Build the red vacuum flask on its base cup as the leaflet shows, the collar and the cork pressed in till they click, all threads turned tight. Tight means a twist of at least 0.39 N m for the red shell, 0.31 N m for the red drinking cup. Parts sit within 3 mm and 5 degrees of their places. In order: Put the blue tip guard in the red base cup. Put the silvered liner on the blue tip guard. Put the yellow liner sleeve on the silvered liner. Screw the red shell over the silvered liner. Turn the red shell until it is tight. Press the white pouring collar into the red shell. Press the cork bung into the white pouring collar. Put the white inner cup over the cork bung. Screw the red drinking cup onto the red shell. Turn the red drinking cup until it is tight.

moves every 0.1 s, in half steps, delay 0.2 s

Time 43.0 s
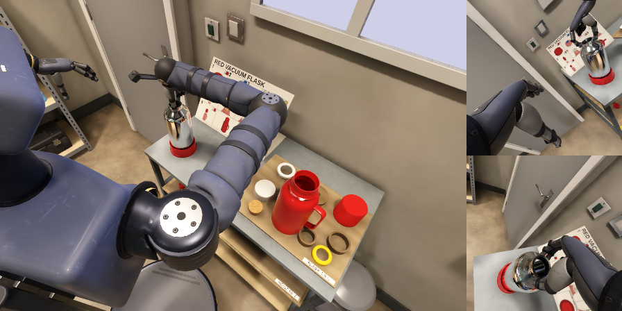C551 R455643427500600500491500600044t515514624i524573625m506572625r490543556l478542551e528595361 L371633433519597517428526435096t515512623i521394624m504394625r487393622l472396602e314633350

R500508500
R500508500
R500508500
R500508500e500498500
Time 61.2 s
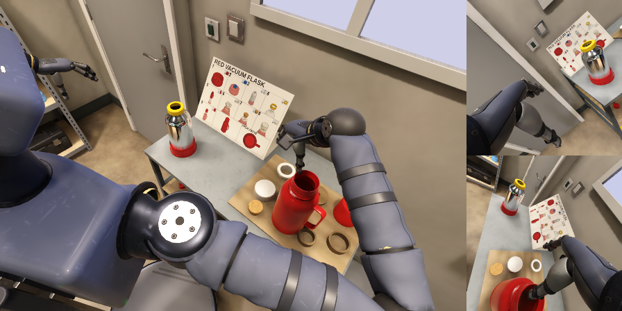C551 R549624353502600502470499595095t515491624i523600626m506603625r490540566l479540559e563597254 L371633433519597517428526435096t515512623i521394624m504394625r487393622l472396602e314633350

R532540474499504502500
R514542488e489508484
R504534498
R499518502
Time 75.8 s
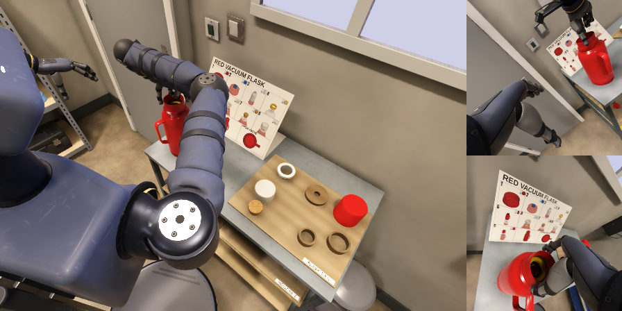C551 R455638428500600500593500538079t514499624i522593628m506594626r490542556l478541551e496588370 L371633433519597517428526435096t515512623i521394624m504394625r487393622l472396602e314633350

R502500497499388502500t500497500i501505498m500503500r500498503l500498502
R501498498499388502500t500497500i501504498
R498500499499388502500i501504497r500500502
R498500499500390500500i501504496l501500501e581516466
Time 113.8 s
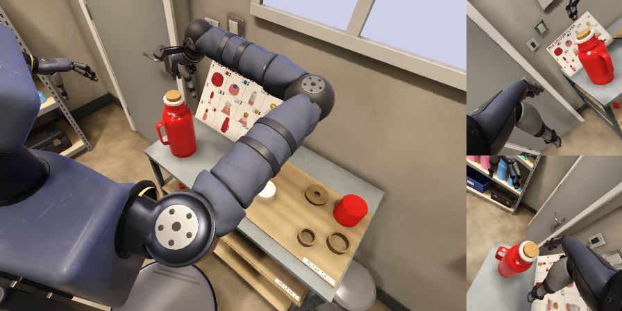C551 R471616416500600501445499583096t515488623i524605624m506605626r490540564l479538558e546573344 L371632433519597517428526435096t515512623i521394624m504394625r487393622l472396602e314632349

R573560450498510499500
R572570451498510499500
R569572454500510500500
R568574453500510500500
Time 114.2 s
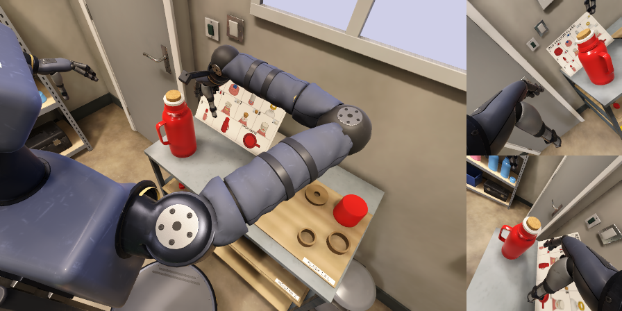C551 R488626404500600500452500588096t515488623i524605624m506605626r490540566l478539559e559579328 L371633433519597517428526435096t515512623i521394624m504394625r487393622l472396602e314632349

R566574455500510500500
R566576455500512500500e523532430
R566574455498512499500e520524427
R566574455498510499500e516524429
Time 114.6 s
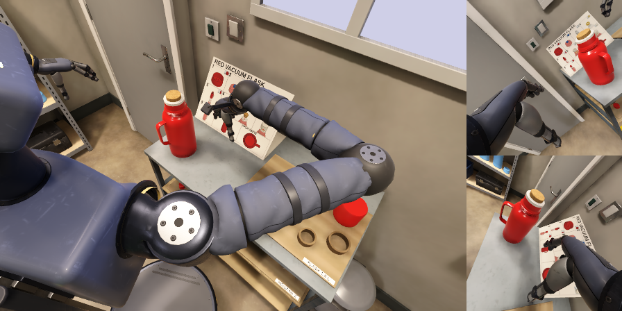C551 R505644394500600501460499592096t515488623i524605624m506605626r490540566l479539559e568590309 L371633433519597517428526435096t515512623i521394624m504394625r487393622l472396602e314632349

R566574455500510500500
R566574455500512500500
R566574455500512500500
R566574455500510500500
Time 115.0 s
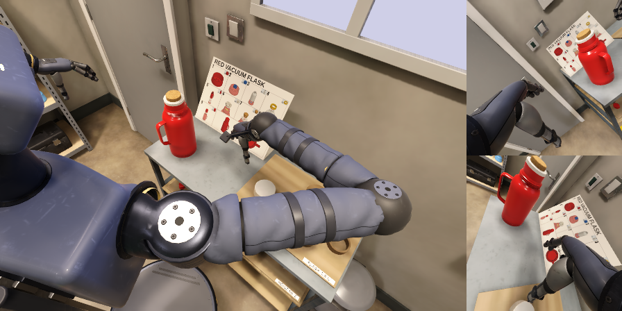C551 R519660384500600500468500595096t515488623i524605624m506605626r490540566l479539559e571595294 L371633433519597517428526435096t515512623i521394624m504394625r487393622l472396602e314632349

R562570457500510500500
R560566460500510500500
R550560467500508500500
R539552474498506499500
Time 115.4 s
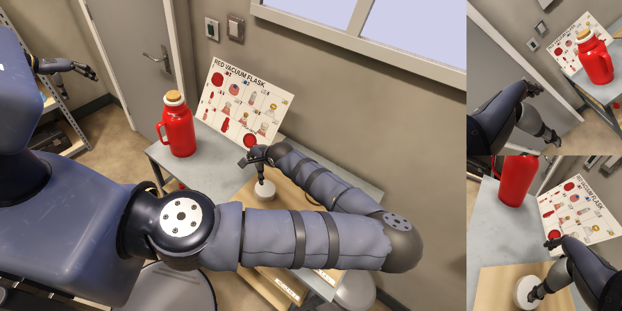C551 R532674375500600500474500597096t515488623i524605624m506605626r490540566l479539559e571598285 L371633433519597517428526435096t515512623i521394624m504394625r487393622l472396602e314632349

R524542485
R512534491500502500500
R505518496
hold
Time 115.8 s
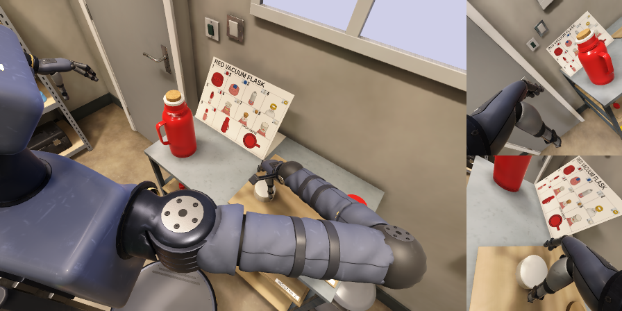C551 R540686370500600500479500598096t515488623i524605624m506605626r490540566l479539559e570599281 L371632433519597517428526435096t515512623i521394624m504394625r487393622l472396602e314632349

hold
R500514500t500508501i500493501m500496500
R500530500t500509501i500492501
R500532500t500508501i500493501m500496500
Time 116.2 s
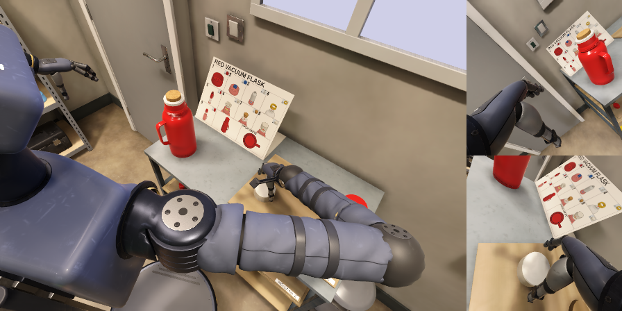C551 R541688369500600500479500598096t515488623i524605624m506605626r490540566l479539559e570599281 L371633433519597517428526435096t515512623i521394624m504394625r487393622l472396602e314632349

R500526500t500506500i500495500m500495500
Rt500505500i500496500
Rt500505500i500496500m500495500
R500500500t500506500i500496500m500495500
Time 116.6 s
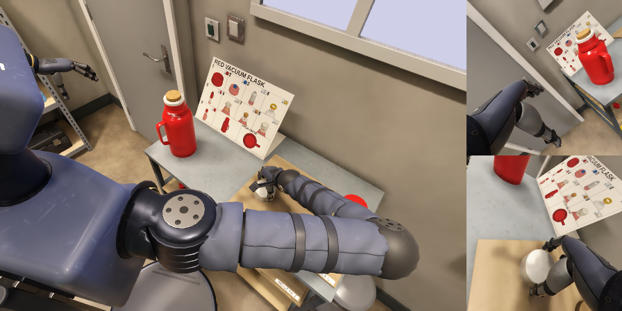C551 R541694369500600500479500598084t515499624i524595626m506600625r490540566l479539559e571601284 L371633433519597517428526435096t515512623i521394624m504394625r487393622l472396602e314632349

R500500500t500501500i500501500m500495500
Rm500495500
Rt500502500i500499500m501500500
Rt500510501i499495501m500498500r500500499
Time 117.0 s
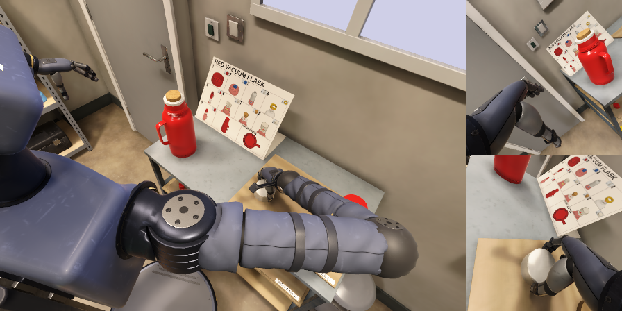C551 R541694369500600500479500598077t515502624i524593625m506594625r490540566l479539559e571601285 L371633433519597517428526435096t515512623i521394624m504394625r487393622l472396602e314632349

Rt500517500i499492500m500494499r500500497l500500497
Rt501520499i499490500m500491499l501500497
Rt501518499r500500497
R500496500t501518500m500491500r500500497l501501498
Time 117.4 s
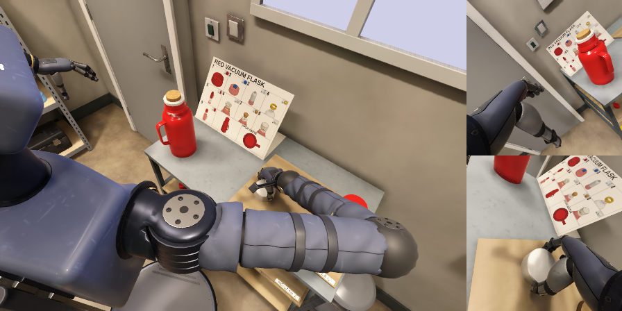C551 R541694369500600500479500598074t515504625i524593626m506593625r490540565l478539558e571601285 L371633433519597517428526435096t515512623i521394624m504394625r487393622l472396602e314632349

R500476500i499490501l501500498
R500450500r500500497l500500498
R497424500
R491406506i500491500r500501497l500500498
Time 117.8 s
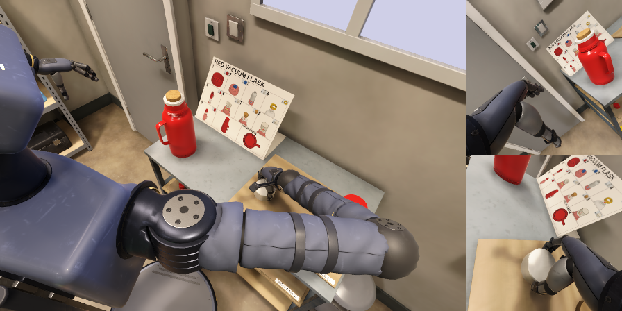C551 R541691369500600500479500598072t515505625i524592625m506592625r490540561l479540555e571600282 L371633433519597517428526435096t515512623i521394624m504394625r487393622l472396602e314632349

R476402515
R464406525
R448416536t501518499r500501498l500501499e506488532
R436426545e507484558
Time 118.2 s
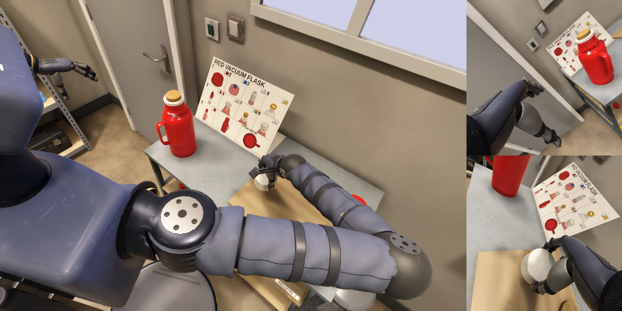C551 R539674371500600500479500598071t515505625i524591625m506592625r490541558l479540553e570598277 L371632433519597517428526435096t515512623i521394624m504394625r487393622l472396602e314632349

R430434547e504482571
R427438548r499501499l500501499e498482579
R428438549e495476584
R428438549
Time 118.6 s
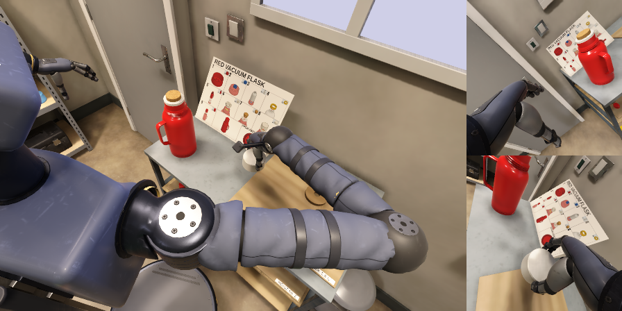C551 R524656381500600500479500598071t515506625i524591625m506592625r490542556l478541552e571594292 L371633433519597517428526435096t515512623i521394624m504394625r487393622l472396602e314632349

R428436549
R427436548
R427436548
R427436548
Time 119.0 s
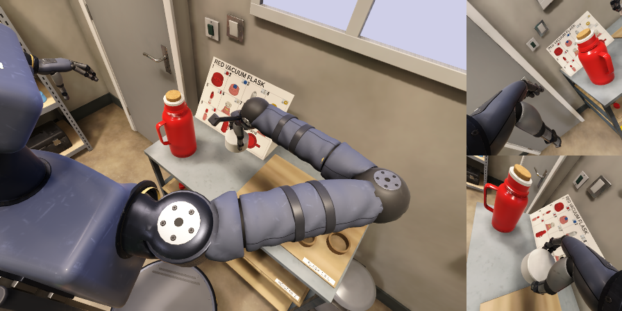C551 R510644390500600500479500598071t515506625i524591625m506592625r490542556l478542551e569589306 L371633433519597517428526435096t515512623i521394624m504394625r487393622l472396602e314632349

R426438549e458454583
R426440549
R424444551
R422450551
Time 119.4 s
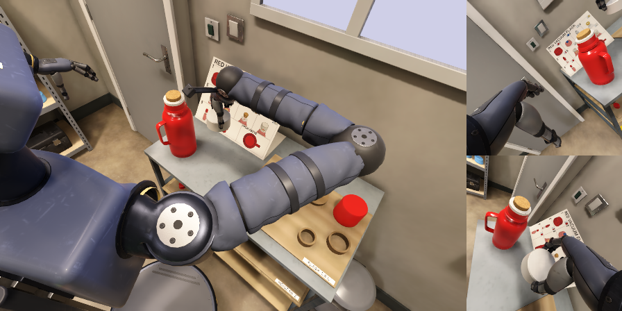C551 R494630400500600500479500598071t515506625i524591625m506592625r490542556l478542551e562581324 L371633433519597517428526435096t515512623i521394624m504394625r487393622l472396602e314632349

R416462555
R415472556e428474573
R418484556e425478566
R423494552
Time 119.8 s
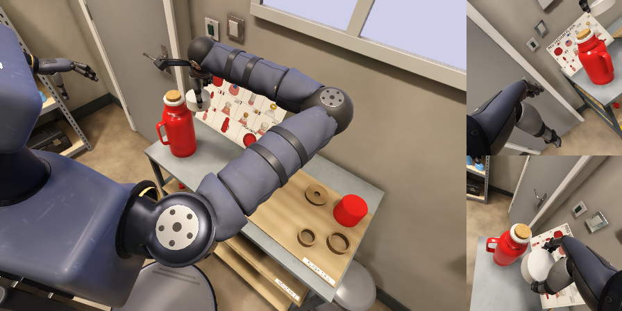C551 R477620411500600500479500598071t515506625i524591625m506592625r490542556l478542551e549574341 L371633433519597517428526435096t515512623i521394624m504394625r487393622l472396602e314632349

R433500542
R446504535
R465510524
R479514514
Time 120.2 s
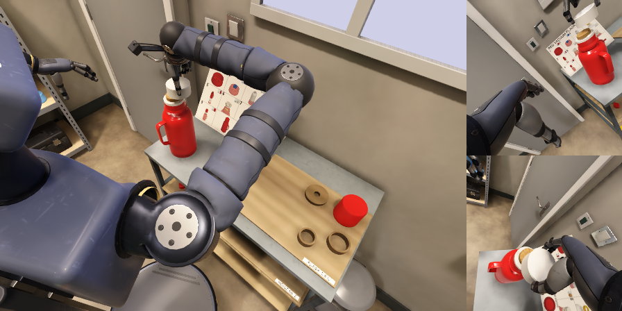C551 R459618423500600499479501598071t515506625i524591625m506592625r490542556l478542551e531571355 L371633433519597517428526435096t515512623i521394624m504394625r487393622l472396602e314632349

R491510506
hold
R500500500
R500500500
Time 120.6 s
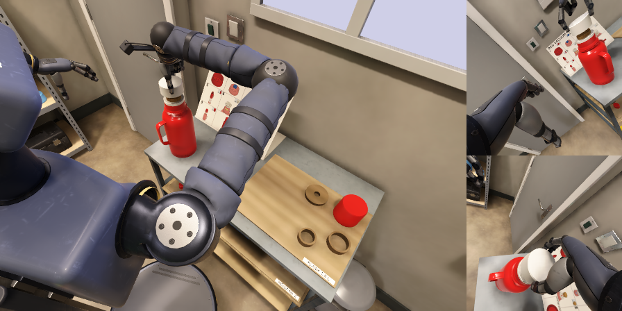C551 R455620426500600500479500598071t515506625i524591625m506592625r490542556l478542551e528572357 L371633433519597517428526435096t515512623i521394624m504394625r487393622l472396602e314632349

R500502500
R501510498
R502520497
R501524498
R501526498e503504500
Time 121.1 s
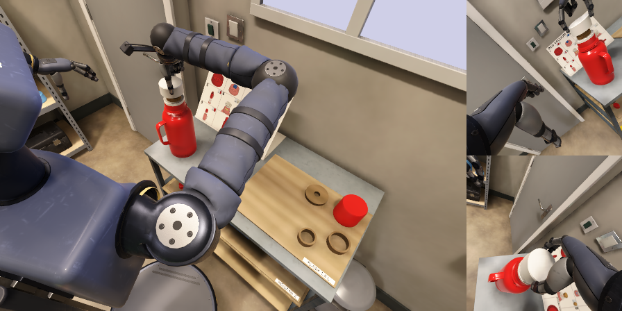C551 R455621426500600500479500598071t515506625i524591625m506592625r490542556l478542551e528573357 L371633433519597517428526435096t515512623i521394624m504394625r487393622l472396602e314632349

R500524500
R500524500
R498524499
R501524498
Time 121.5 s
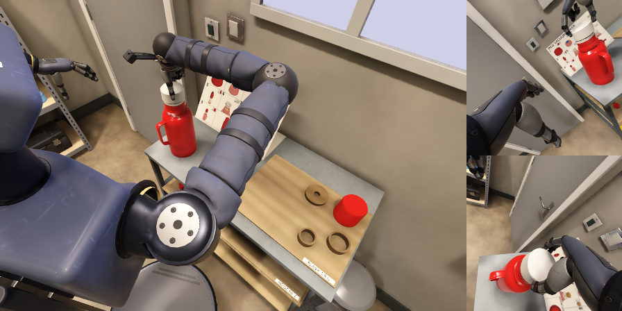C551 R455627426500600500479500598071t515506625i524591625m506592625r490542556l478542551e529574358 L371633433519597517428526435096t515512623i521394624m504394625r487393622l472396602e314632349

R501520498
R501516498
hold
hold
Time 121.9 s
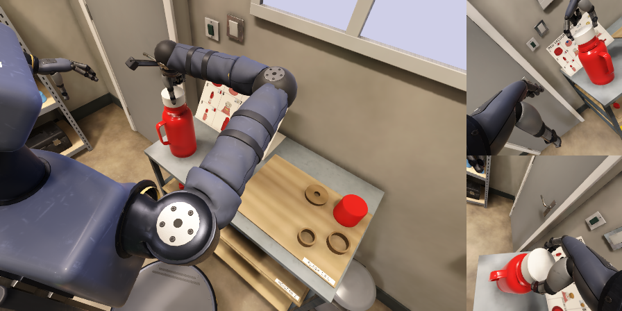C551 R455631426500600500479500598072t515506625i524592625m506592625r490542556l478542551e529577358 L371633433519597517428526435096t515512623i521394624m504394625r487393622l472396602e314632349

hold
Rt500513500i500492501m499493500
R500498500t500504500i500497500m500497500
Rt500499500i500501500m500501500
R500494500t500498500i500502500m500502500
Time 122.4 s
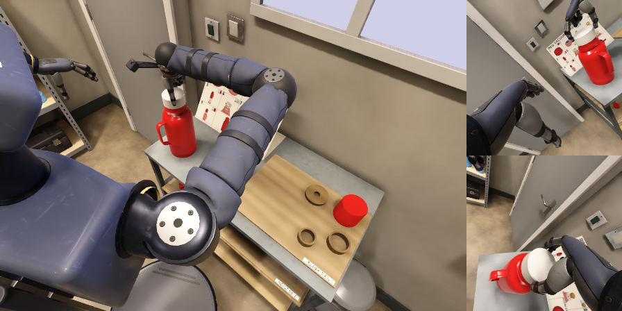C551 R455632426500600500479500598073t515505625i525593625m506593625r490542556l478542551e529578358 L371633433519597517428526435096t515512623i521394624m504394625r487393622l472396602e314632349

R501474498t500497500i500503500m500503500
R505454496t500497500i500504500m500504500
R533456482t500488499i499507500m500511500r500500503l500499504
R565470466t500487499i499506500r500499503l500499503e558484456
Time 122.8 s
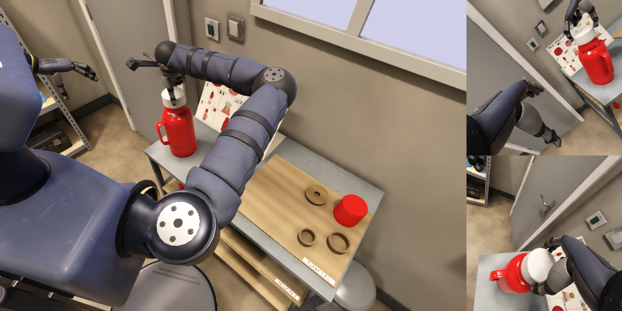C551 R455630426500600500479500598078t515502625i525595625m506596625r490542556l478542551e529577358 L371633433519597517428526435096t515512623i521394624m504394625r487393622l472396602e314632349

R587484458i499506499r500498507l501498506e573492442
R595496454500502500500t500496499i500504499r500500504l501499503e574504438
R596508452r500500503l500500503e574512431
R593514452r500500502l500500502e570516427
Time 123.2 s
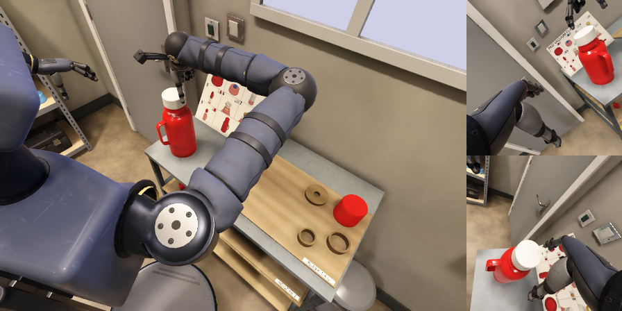C551 R466623420500600500479500598096t515489623i524603625m506606625r490541560l478540555e539573350 L371633433519597517428526435096t515512623i521394624m504394625r487393622l472396602e314632349

R592520454r500500502e565520424
R592524454r500500502
R592528454l501500501
R591530456
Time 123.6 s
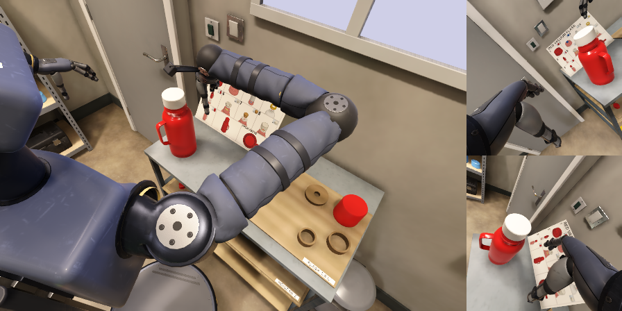C551 R489627409500600501480499598096t515488623i524606624m506606625r490541564l478539559e558579330 L371633433519597517428526435096t515512623i521394624m504394625r487393622l472396602e314632349

R591534456r500499501
R588534456
R588534456
R588534456e520520413
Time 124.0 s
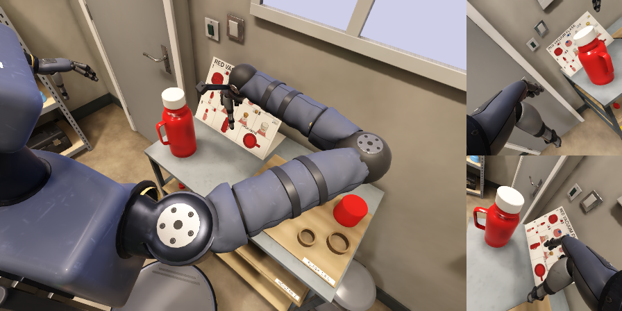C551 R507632401500600501480499598096t515488623i524606624m506606625r490541565l479539559e565584316 L371633433519597517428526435096t515512623i521394624m504394625r487393622l472396602e314632349

R589534454
R589532454
R591534456
R591532456
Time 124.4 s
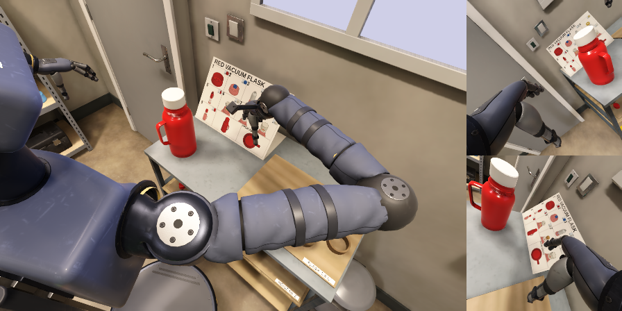C551 R528641390500600501480499598096t515488623i524606624m506606625r490540566l479539559e571591293 L371633433519597517428526435096t515512623i521394624m504394625r487393622l472396602e314632349

R588532456
R588534456500502500500
R591534456
R591534456
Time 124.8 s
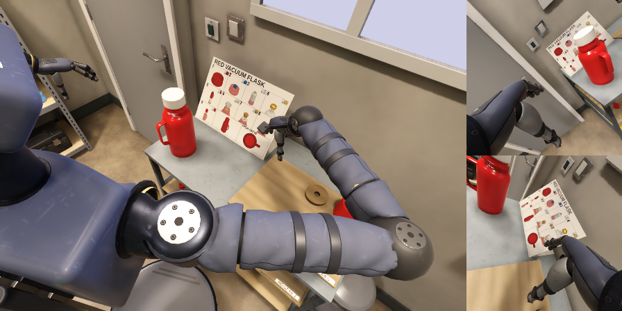C551 R545647382500600500480500598096t515488623i524606624m506606625r490540566l479539559e571594281 L371633433519597517428526435096t515512623i521394624m504394625r487393622l472396602e314632349

R589532454
R588532456
R590534457
R591534456
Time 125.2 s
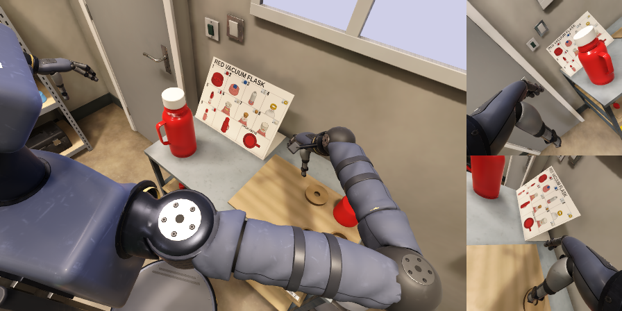C551 R567655371500600501481499598096t515488623i524606624m506606625r490540566l479539559e568596268 L371633433519597517428526435096t515512623i521394624m504394625r487393622l472396602e314632349

R589534454e496506489
R589532454e498506496
R589532454e499504504
R588534456e500502513
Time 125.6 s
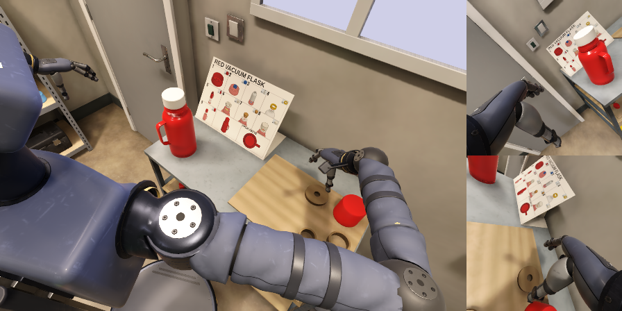C551 R584661363499600500481499598096t515488623i524606624m506606625r490540566l479539559e568597266 L371633433519597517428526435096t515512623i521394624m504394625r487393622l472396602e314632349

R583532460e506502519
R578530463
R566528469
R552528474498502499500
